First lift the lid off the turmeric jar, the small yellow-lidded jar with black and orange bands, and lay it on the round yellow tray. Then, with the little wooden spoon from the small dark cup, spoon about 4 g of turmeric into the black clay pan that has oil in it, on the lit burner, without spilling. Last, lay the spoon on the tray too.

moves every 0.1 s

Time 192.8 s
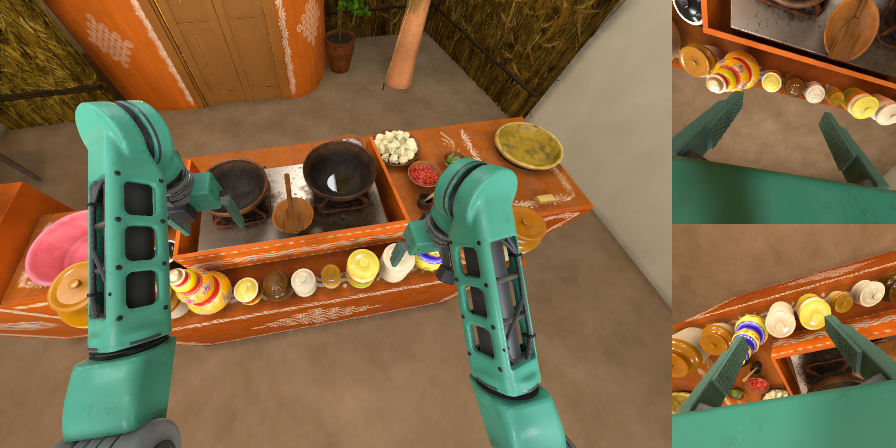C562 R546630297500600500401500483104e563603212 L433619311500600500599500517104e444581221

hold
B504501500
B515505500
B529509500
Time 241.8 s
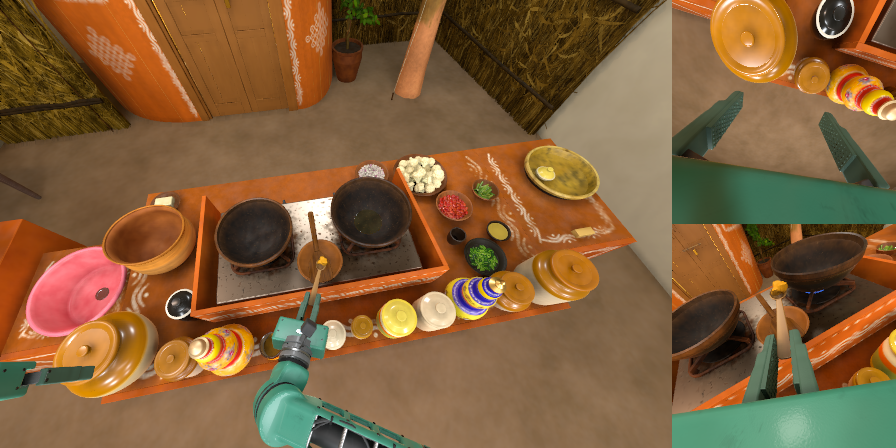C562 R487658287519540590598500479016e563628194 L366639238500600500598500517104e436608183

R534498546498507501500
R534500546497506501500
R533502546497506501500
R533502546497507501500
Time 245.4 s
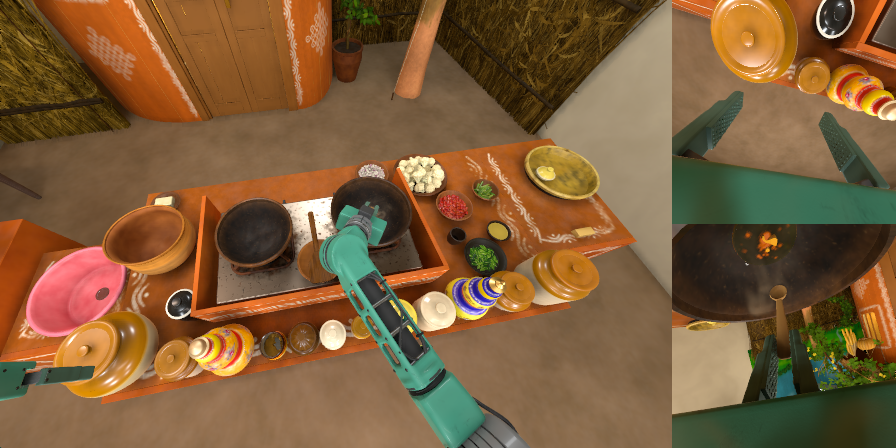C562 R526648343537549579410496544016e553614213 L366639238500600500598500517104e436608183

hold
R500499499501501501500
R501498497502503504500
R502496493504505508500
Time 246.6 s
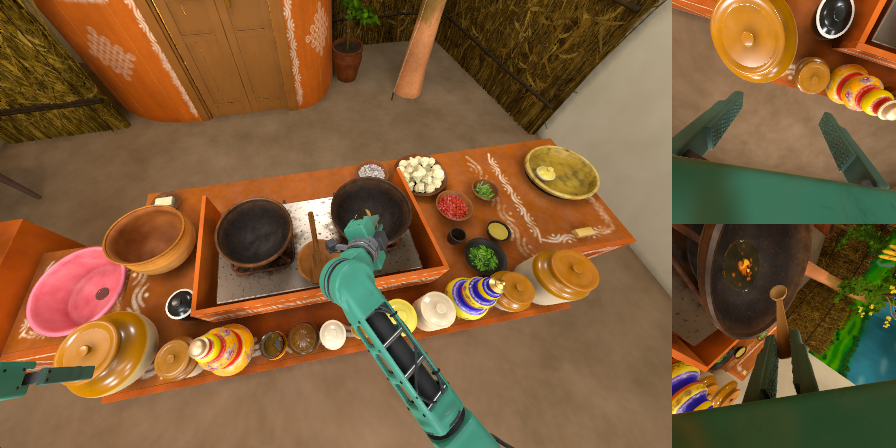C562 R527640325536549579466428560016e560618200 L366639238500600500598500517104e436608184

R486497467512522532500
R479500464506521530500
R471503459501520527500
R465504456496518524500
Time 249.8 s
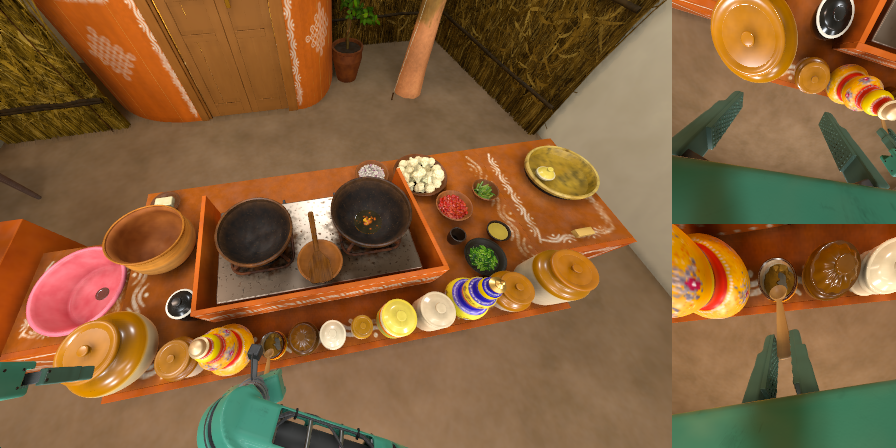C562 R455682236495599515595500532016e549628198 L366639238500600500598500517104e436608183

R492507509481498495500
R491508510481498495500
R493512510481499495500
R494514509482501494500
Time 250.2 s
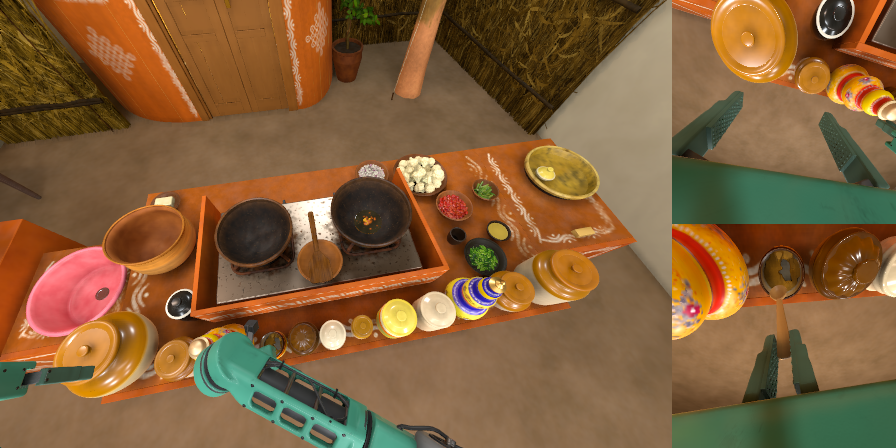C562 R452686240502599488594502534016e536623207 L366639238500600500598500517104e436608183

R496515509483501494500
R497515507486501496500
R498516505491501498500
R500517502496501499500
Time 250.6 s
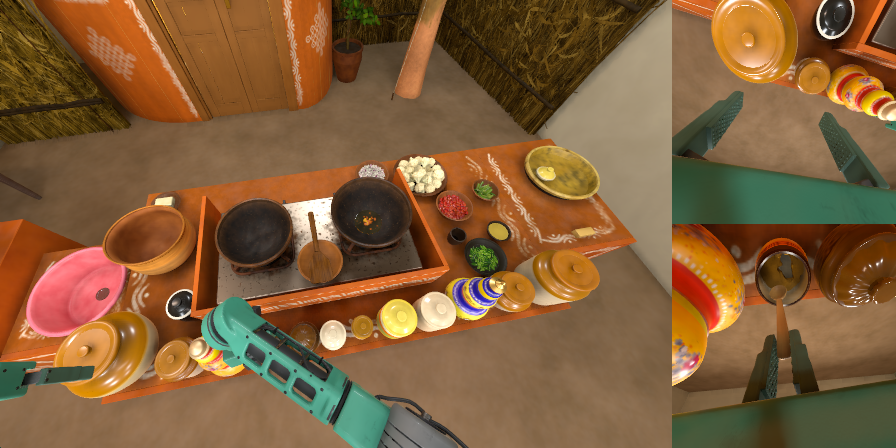C562 R451692243508595469595502532016e526619216 L366639238500600500598500517104e436608183

R500515502500499500500
R500512504503497501500
R500507505505496502500
R501504506506495503500
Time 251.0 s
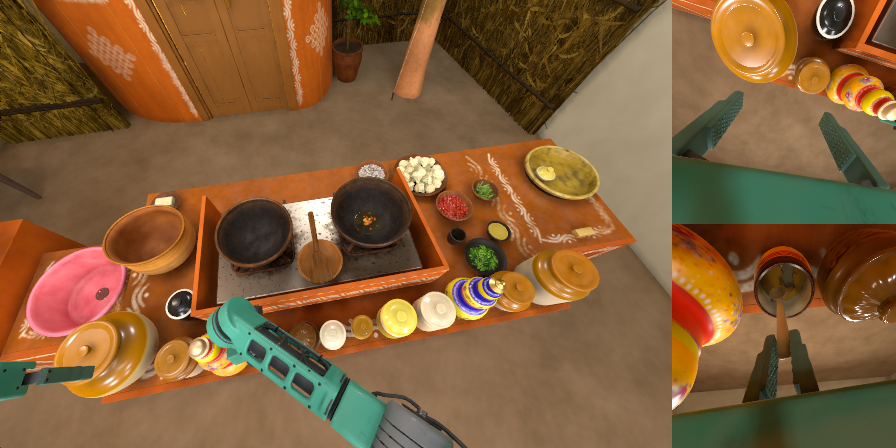C562 R451697245509595471594502535016e526619216 L366639238500600500598500517104e436608183

R501502507507494503500
R501502508507494503500
R501502508507494503500
R501502508507494503500
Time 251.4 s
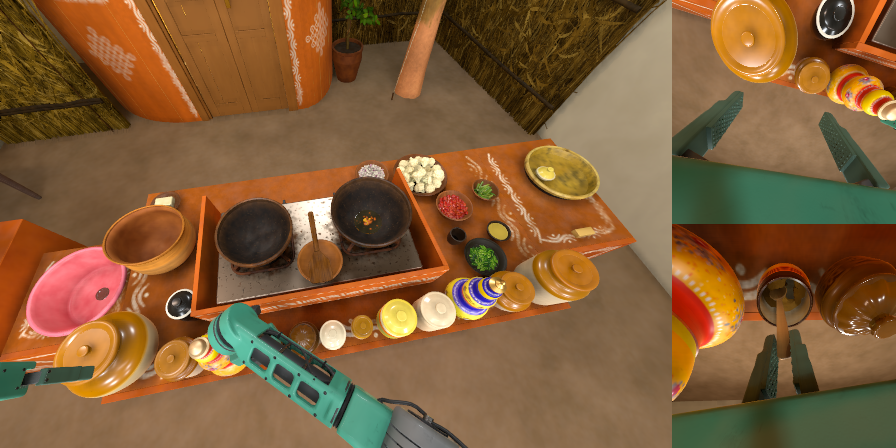C562 R451698248506598481590503543016e529621214 L366639238500600500598500517104e436608183

R502503506507495503500
R502504504509496504500
R503506499512498506500
R504508494515499508500
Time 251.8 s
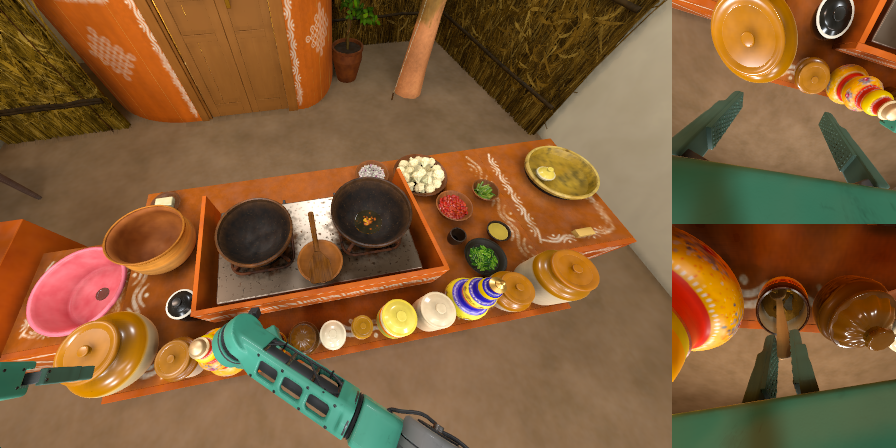C562 R452700249501600494587502548016e534625209 L366639238500600500598500517104e436608183

R505509492517500509500
R505509492518500509500
R503509493517500510500
R503509494516500510500
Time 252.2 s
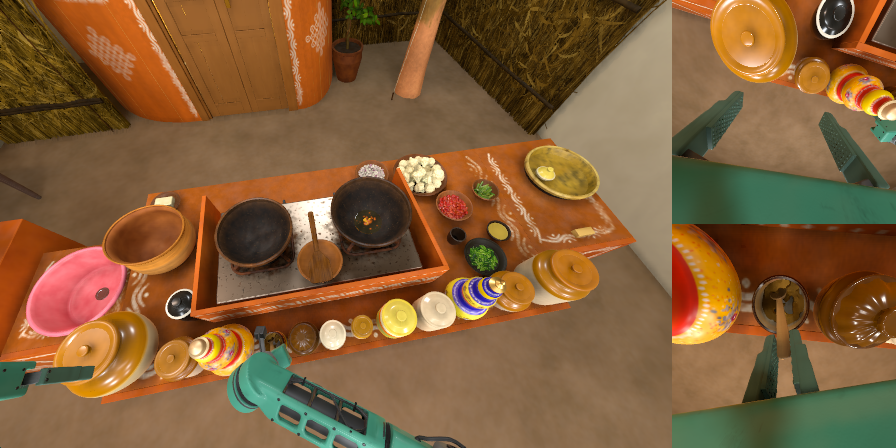C562 R454703246489598518587501549016e548631200 L366639238500600500598500517104e436608184

R502507496514500508500
R501504497512500506500
R500501498509500505500
R501500499508500505500
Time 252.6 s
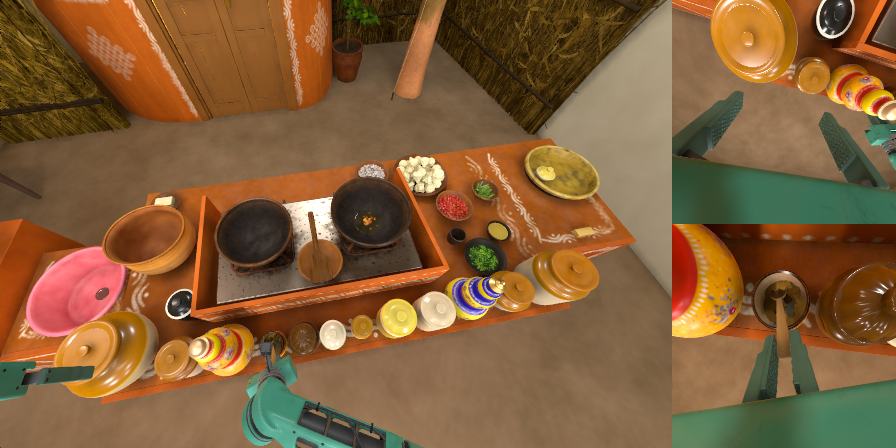C562 R454705245480592534587501549016e557633196 L366639238500600500598500517104e436608184

R502500499508500505500
R501499498508500504500
R501499497508500504500
R501499497508500504500
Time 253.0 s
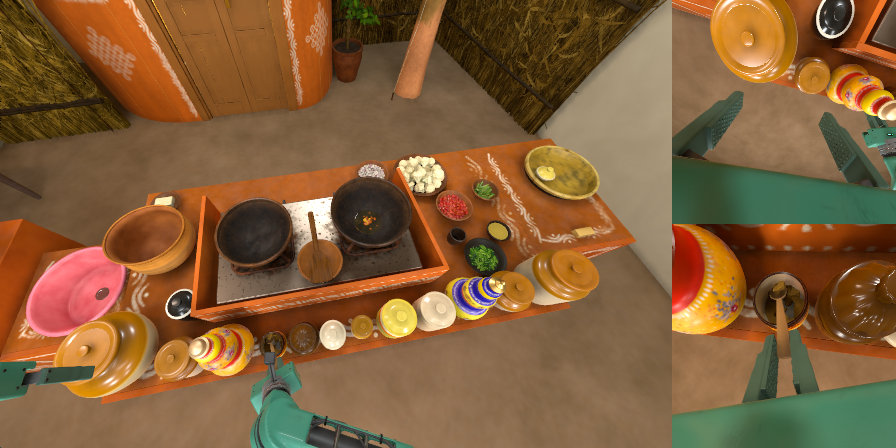C562 R455705244474586544587501549016e562634194 L366639238500600500598500517104e436608184

R503500497508500504500
R502499498508500505500
R501500497508500505500
R501501497509500505500
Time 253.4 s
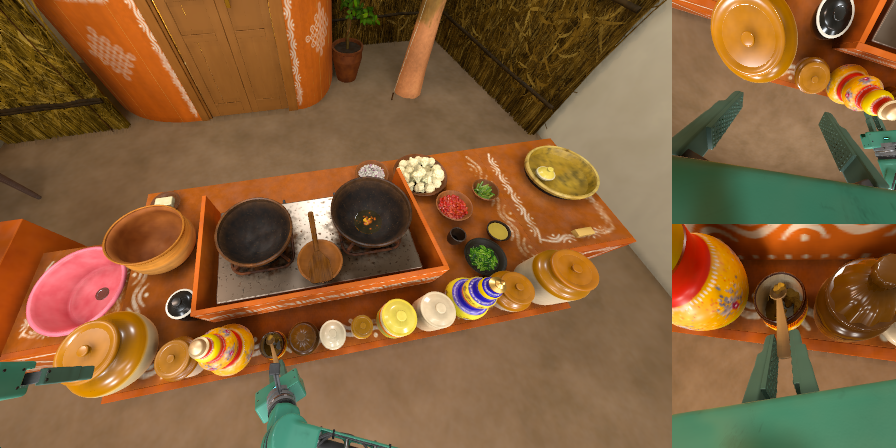C562 R456705243469579554587501549016e566634193 L366639238500600500598500517104e436608184

R501500496510500505500
R502501496511500506500
R503501496511500506500
R503502496512500506500
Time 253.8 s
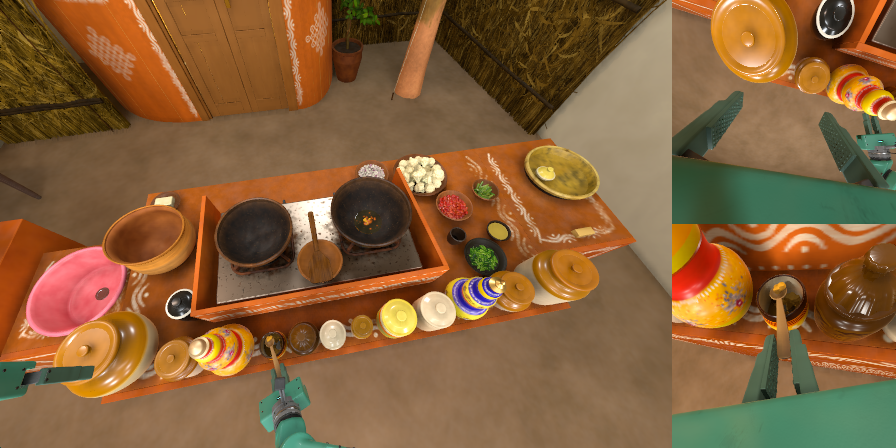C562 R456705241464567565587500549016e570635193 L366639238500600500598500517104e436608183

R503500495512500507500
R503500494512500507500
R503500495511500506500
R501499497509500504500
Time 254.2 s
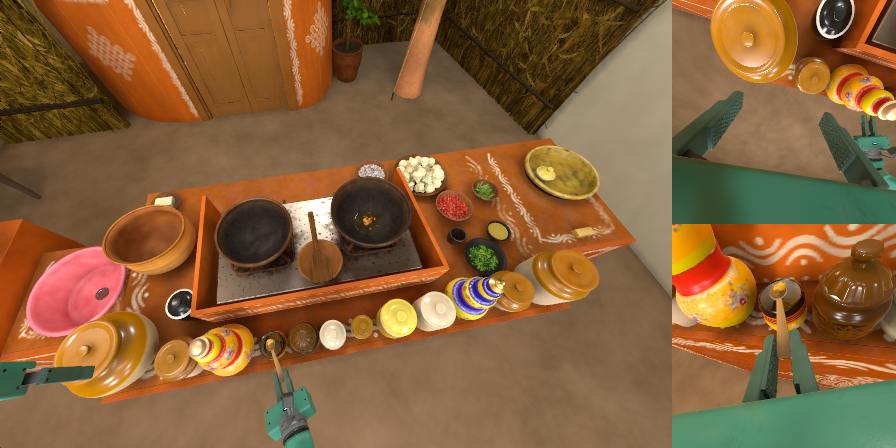C562 R458705239458552574587500549016e572636193 L366639238500600500598500517104e436608184

R500499499505500502500
hold
hold
hold
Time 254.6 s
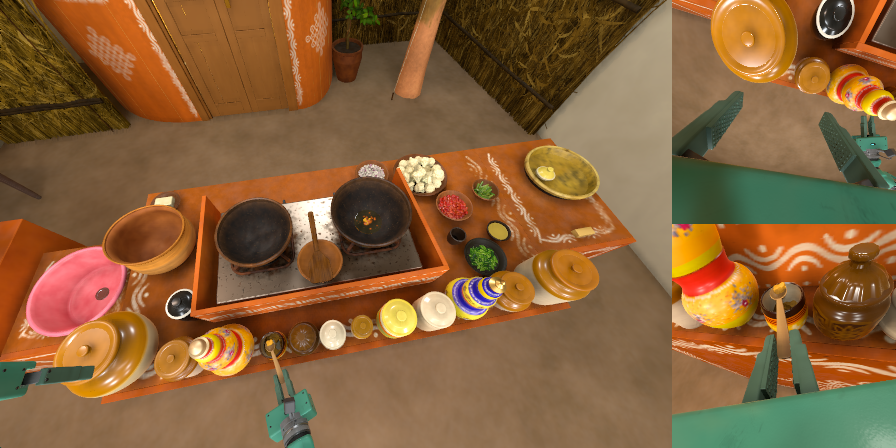C562 R458705239457548577587499549016e571636193 L366639238500600500598500517104e436608183

hold
hold
hold
hold
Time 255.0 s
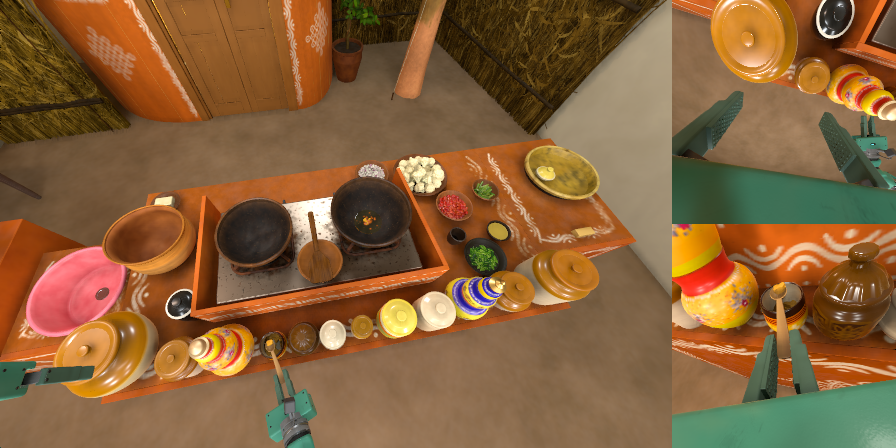C562 R458705239457548577587499549016e571636193 L366639238500600500598500517104e436608183

R500497500503501502500
R499493500506502503500
R498490500509503505500
R497486501511504506500
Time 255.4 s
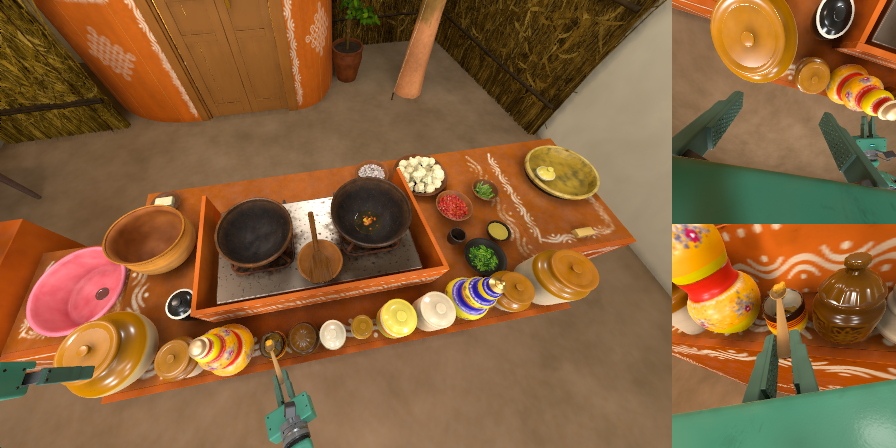C562 R457702239457541581588499547016e570636194 L366639238500600500598500517104e436608183

R497483501511505506500
R497480502509505505500
R496473502506506503500
R496465503502508500500
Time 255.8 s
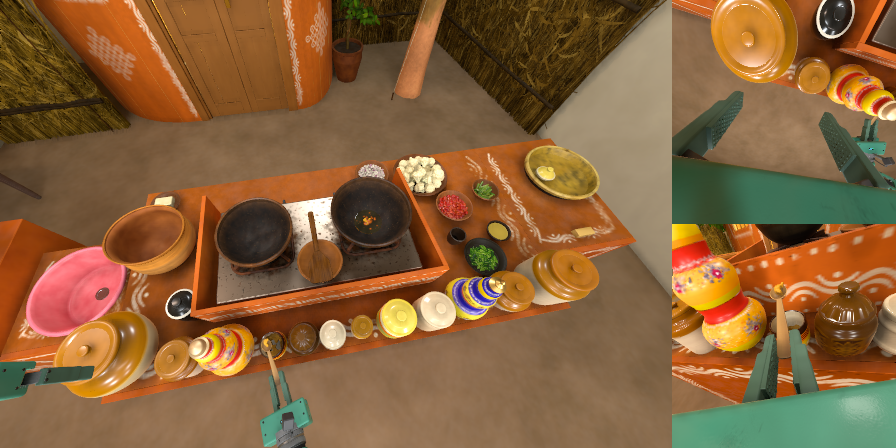C562 R456694239461527588591500541016e566637193 L366639238500600500598500517104e436608183

R496455507499511499500
R500451512497513499500
R510455522497515500500
R520465531497515500500
